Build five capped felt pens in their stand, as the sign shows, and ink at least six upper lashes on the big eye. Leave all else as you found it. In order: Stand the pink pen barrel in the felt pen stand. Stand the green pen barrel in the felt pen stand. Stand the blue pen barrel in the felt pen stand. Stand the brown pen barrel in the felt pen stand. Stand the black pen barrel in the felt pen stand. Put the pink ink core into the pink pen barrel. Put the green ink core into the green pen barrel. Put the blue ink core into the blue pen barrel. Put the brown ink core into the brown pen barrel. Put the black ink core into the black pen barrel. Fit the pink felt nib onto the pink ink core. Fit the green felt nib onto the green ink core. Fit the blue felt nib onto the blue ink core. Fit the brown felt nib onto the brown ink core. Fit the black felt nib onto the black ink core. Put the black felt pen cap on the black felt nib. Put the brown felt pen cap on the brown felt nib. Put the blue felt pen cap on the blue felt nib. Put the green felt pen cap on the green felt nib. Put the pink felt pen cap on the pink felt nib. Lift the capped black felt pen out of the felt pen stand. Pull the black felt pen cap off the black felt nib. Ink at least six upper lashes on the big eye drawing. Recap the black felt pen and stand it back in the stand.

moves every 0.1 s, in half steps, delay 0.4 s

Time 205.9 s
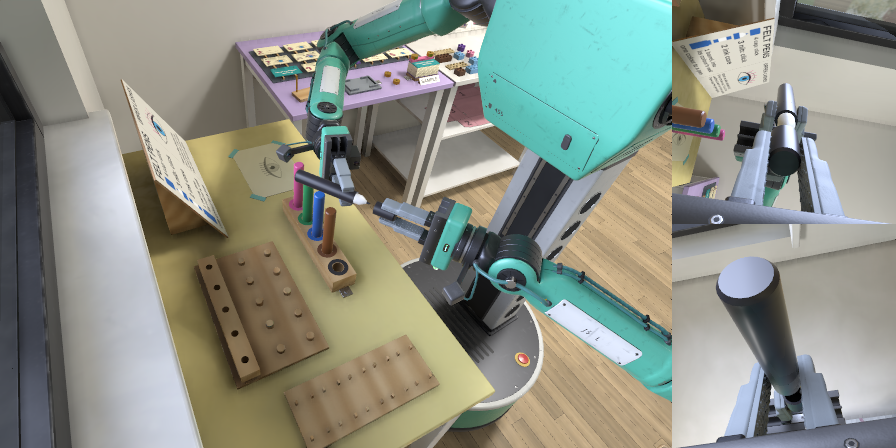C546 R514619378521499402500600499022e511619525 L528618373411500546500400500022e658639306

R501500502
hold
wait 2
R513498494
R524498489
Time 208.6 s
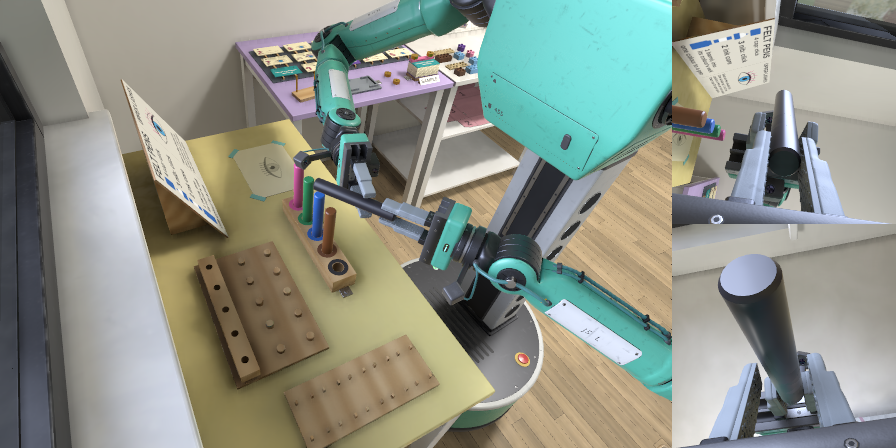C546 R522619374521500402500600500044e508618521 L528618373411500546499400500022e658639306

R492498544e525496543
R487500569
R482498587500500500525 L502498501498500501500
R480494596 L502500501494502495500
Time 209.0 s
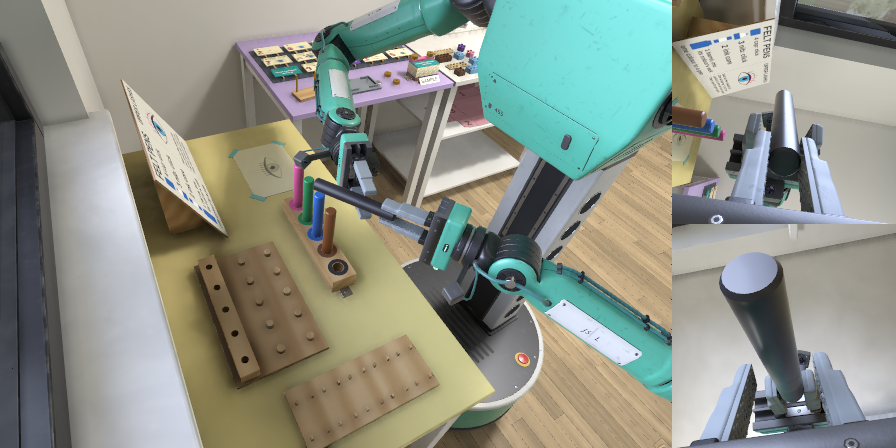C546 R522619375521500402500600500045e508618521 L528618373411500546499400500022e658639306

R479490596e571480579 L504504501488504489500
R480486596e581488570 L504508499482508482500
R480486594e587496562 L506510498479510477500e460440437
R478486594e592504550 L506510498476512476500e455438438
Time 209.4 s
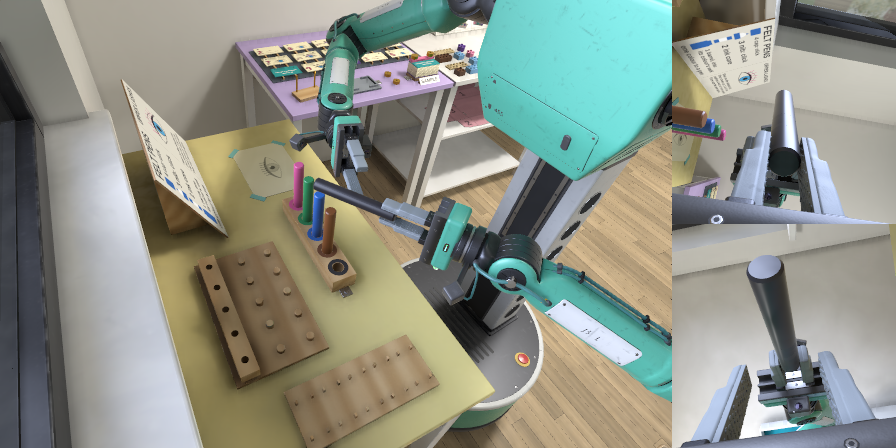C546 R519619391521500402500600500064e517617534 L529618373411501546499400501022e658639305

R478484594e593510539 L506512498474512474500e452444450
R478486594e584500536 L506512500474510474500e450450459
R480488587e572502524 L506510500476510476500
R485488569e562514511 L506510500476510476500
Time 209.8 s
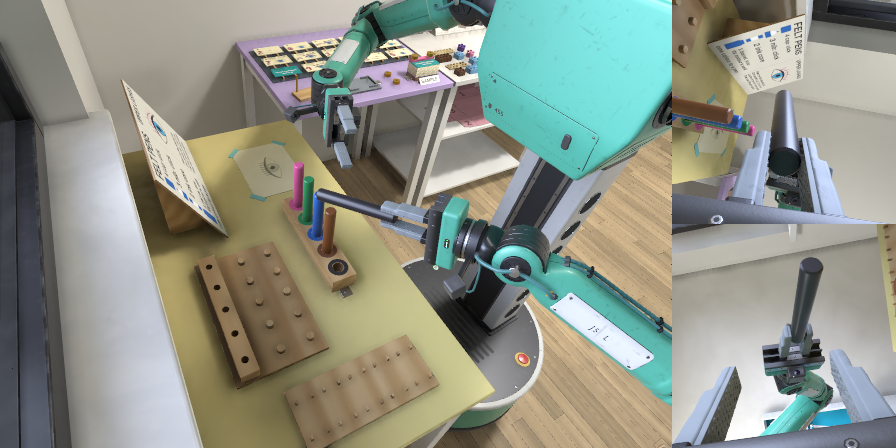C546 R514616411521500402500600500070e534613550 L529620373416520550485402515022e652631296

R490490549e543514504 L504510501476512474500
R493494527 L503510503476512474500
L504512505476510476500
L504512505476510476500
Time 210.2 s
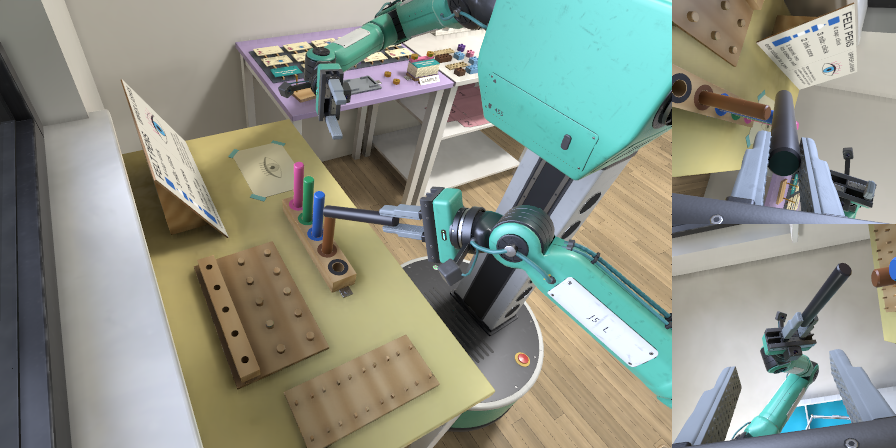C546 R509613431521500402500600500070e552612559 L530623373426545550470411535022e642620287

L502512506476512476500
L499512511476512474500
L496512514476510474500
L493514519474510476500
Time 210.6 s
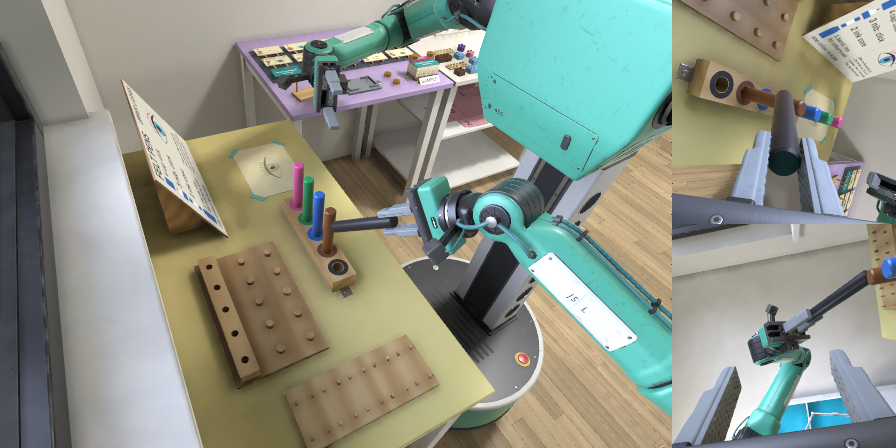C546 R508613436521500402500600500070e558614559 L530626373440566545458426553022e628613284

L490514524474510476500
L487514527476510476500
L485514527476512476500
L487514527476512476500
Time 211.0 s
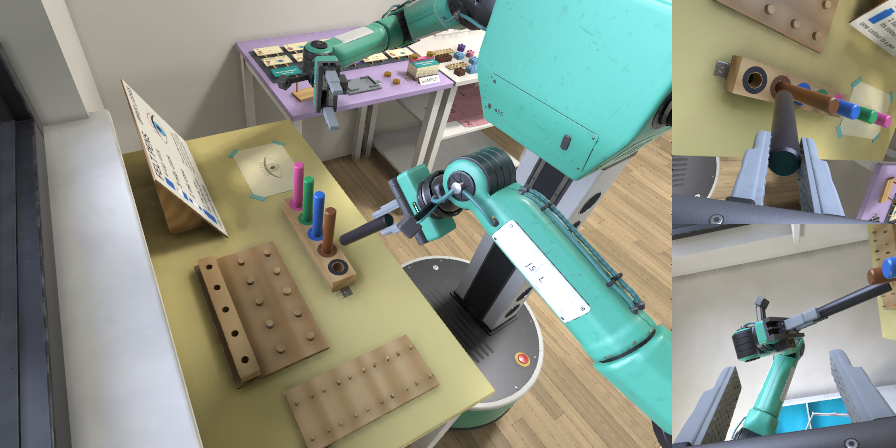C546 R508613436521500402500600500070e558614559 L530629376458584535450446568022e612608286

L487512527476510474500
L487512527476510476500e420468555
L487510525477510478500
L491508519482508482500
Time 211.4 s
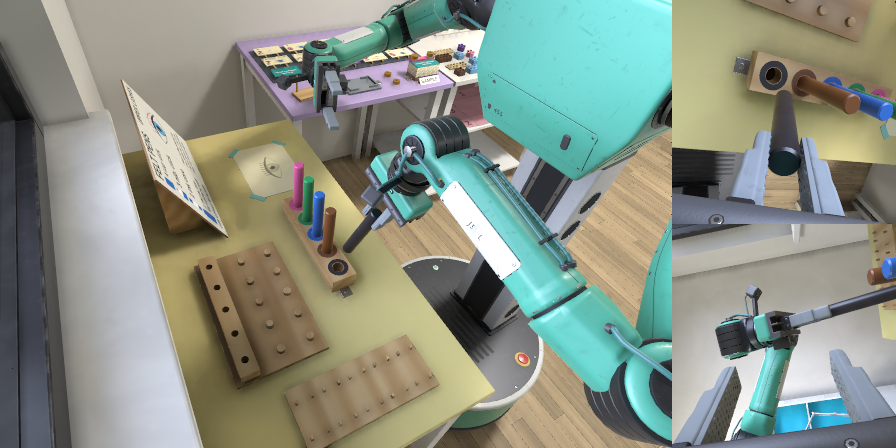C546 R508613436521500402500600500070e558614559 L526633382477595521449470581022e592603294

L496504514486506488500
L499502504
R504498499 L500498500498500499500
L502498499
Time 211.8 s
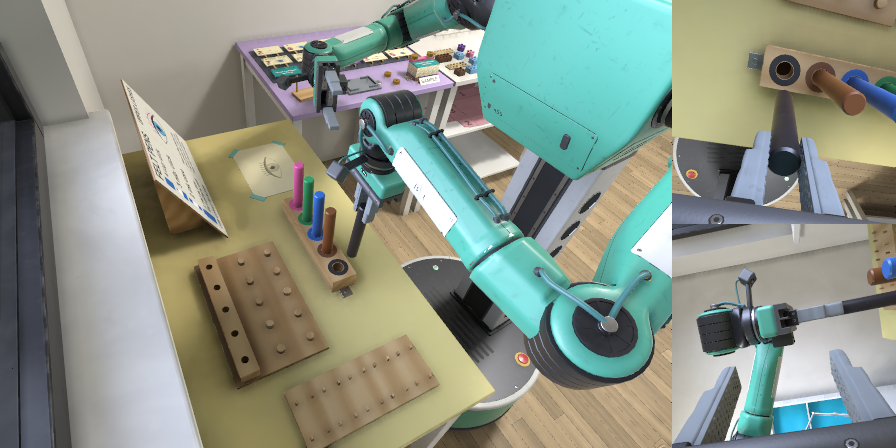C546 R508613436521499402500600500070e559614559 L523636387496600504452494588022e576596305

hold
hold
hold
L504498499
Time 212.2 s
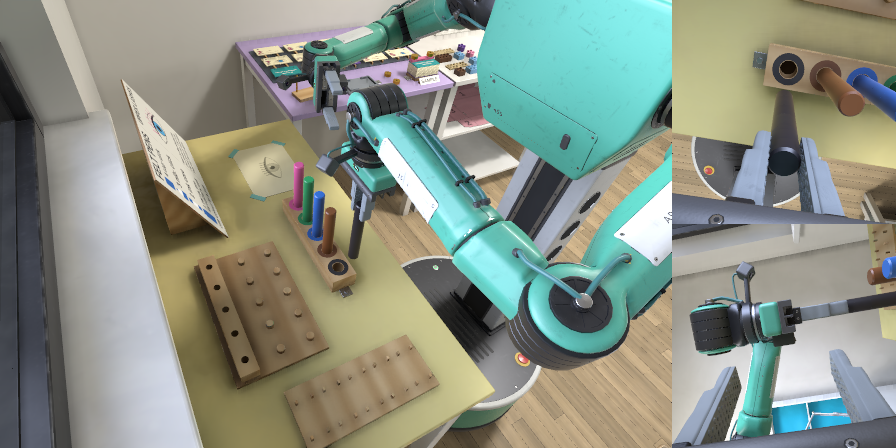C546 R508613436521500402500600500070e558614559 L522637389500600500453500588022e571595310

L505498496
hold
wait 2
L483500491
L465504481
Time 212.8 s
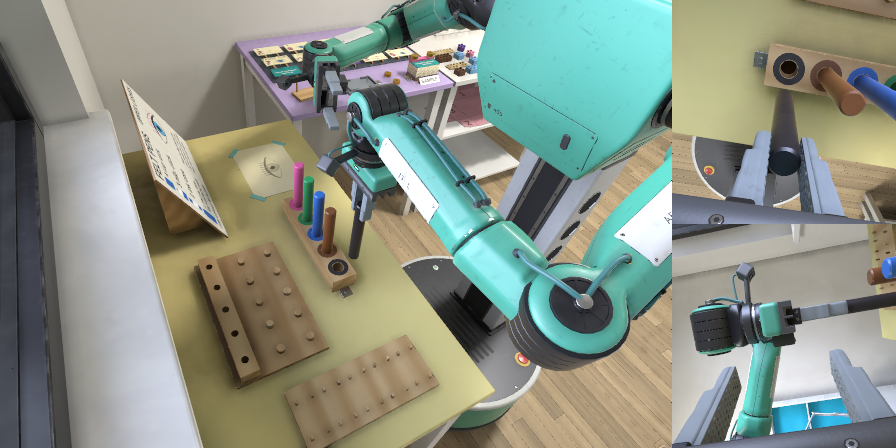C546 R508613436521500402500600500070e559614559 L522637388500600500453500588022e571595310

L465508481
L475512485500500500500
L487516491
L497520497
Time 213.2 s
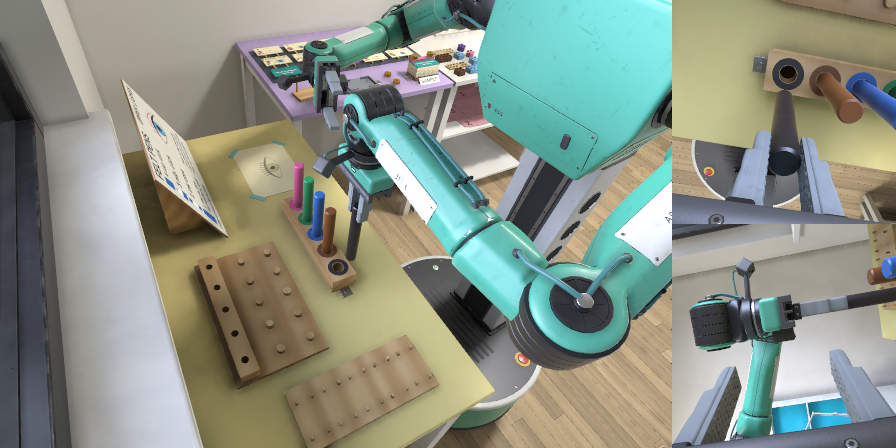C546 R508613436521499402500600500070e559614559 L520637387500600500453500588022e571595310

L502526499
L504530499
L504534499
L504534499
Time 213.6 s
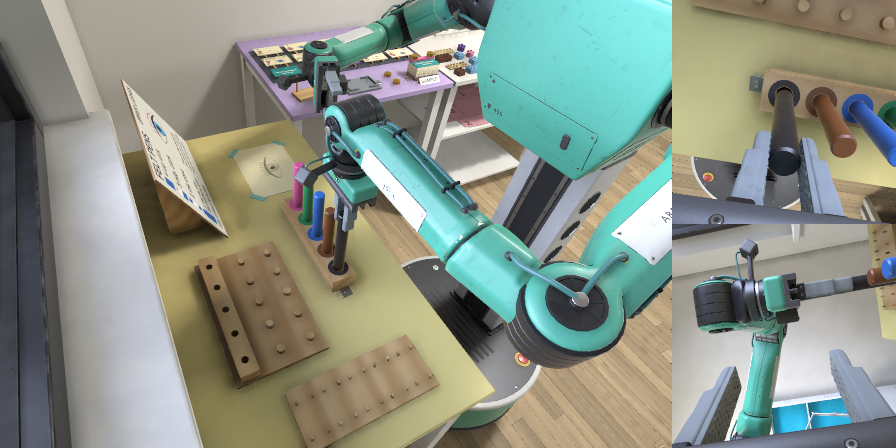C546 R508613436521500402500600500070e559614559 L514640385501600500453501588022e570595311

L504522499
hold
hold
hold
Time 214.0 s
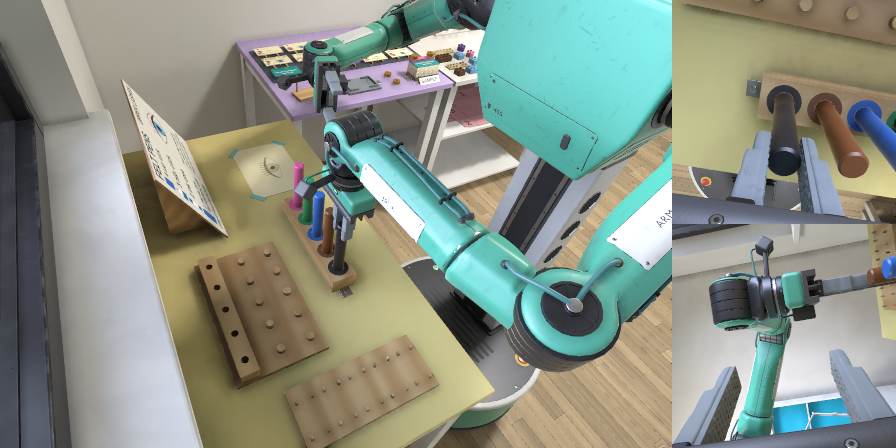C546 R508613436521500402500600500070e559614559 L514648384501600500453501588022e571598311

L502498499500500500514
hold
hold
hold
L502484499
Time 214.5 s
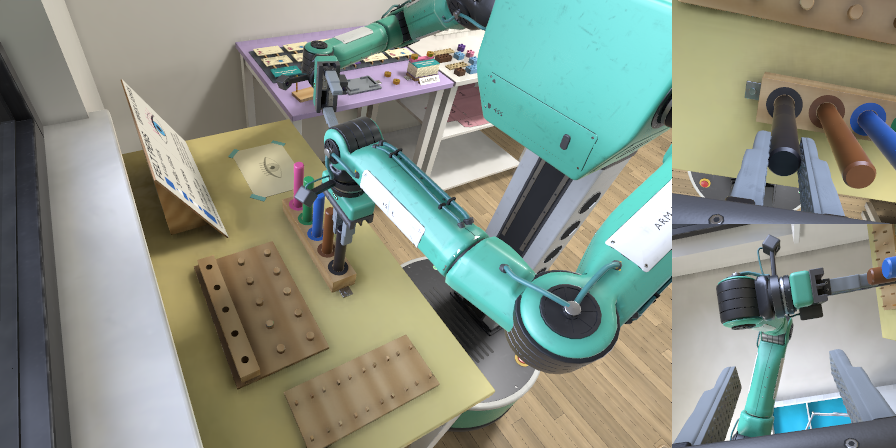C546 R508613436521500402500600500070e559614559 L515649384501600500453500588022e572600311

L502458499e491478498
L510434491500500500534e495462485
L524418476
L539418457
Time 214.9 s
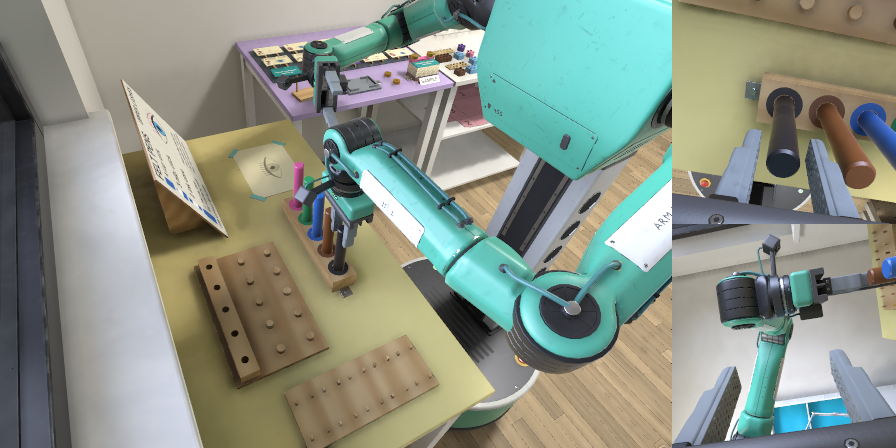C546 R508613436521500402500600500070e559614559 L515649384501600500453501588036e572600311

L554432442e539464442
L556448442e542452439
L544460451e537452449
L529474471e524470470
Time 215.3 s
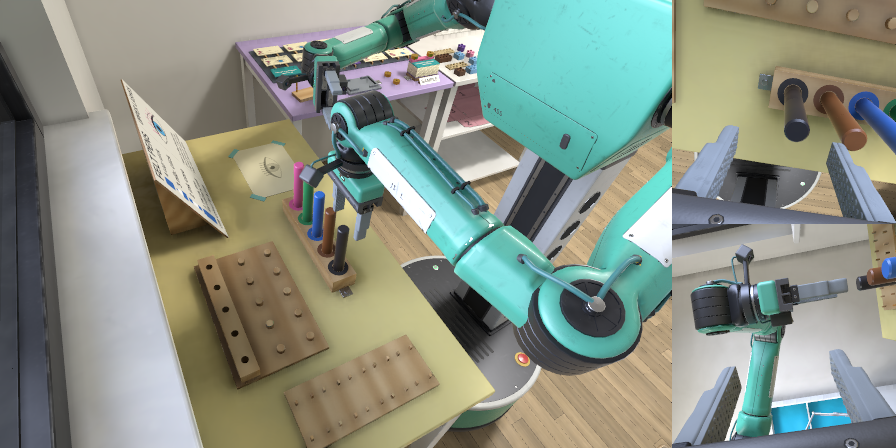C546 R508613436521499402500600499070e559614559 L517635381500600500453500588070e572593308

L513488488
hold
hold
hold
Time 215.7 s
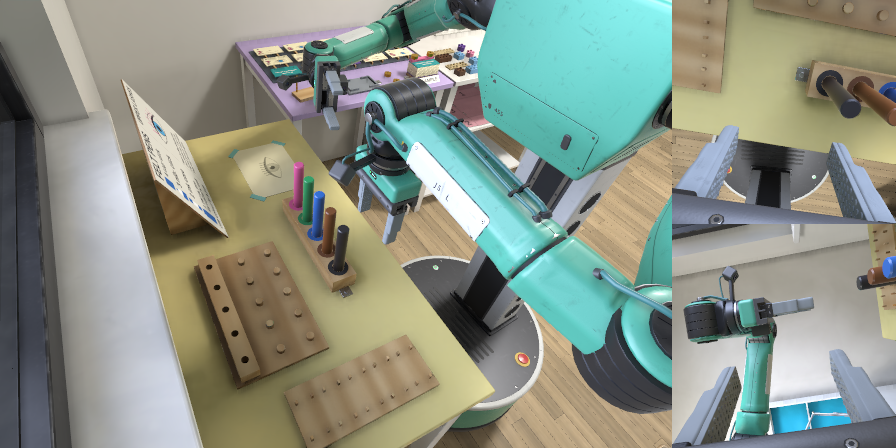C546 R508613436521500402500600500070e559614559 L527624370500600500453500588070e580584296

hold
hold
hold
hold
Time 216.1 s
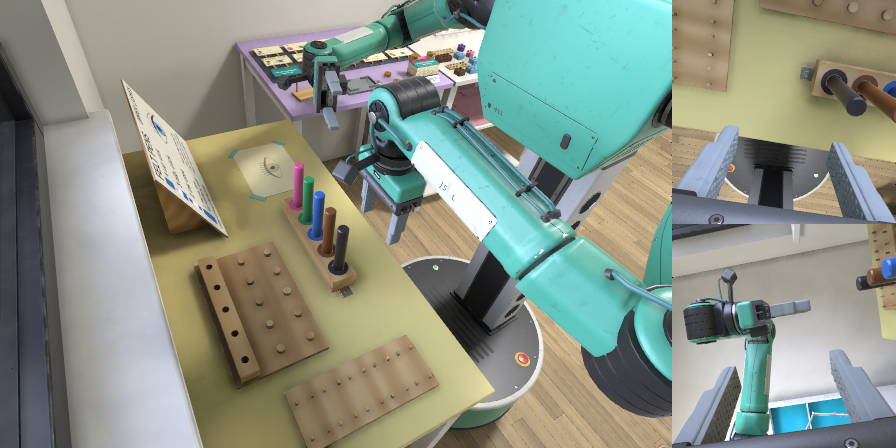C546 R508613436521499402500600500070e559614559 L528624369501600500453501588070e582582294

hold
hold
hold
hold
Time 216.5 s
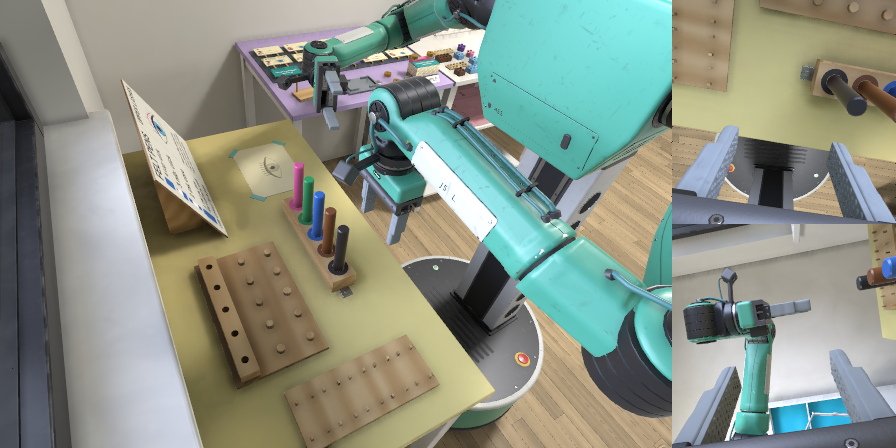C546 R508613436521500402500600500070e559614559 L528624369501600500453501588070e582582294

hold
hold
hold
hold
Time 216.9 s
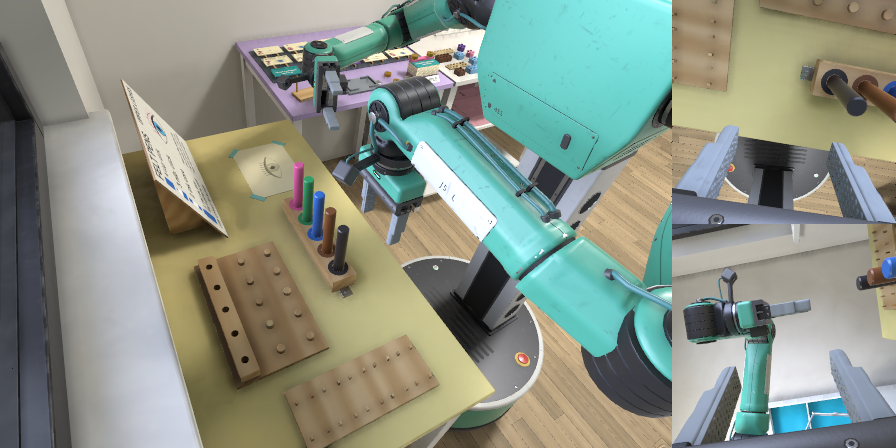C546 R508613436521500402500600500070e559614559 L528624369501600500453501588070e582582294

done
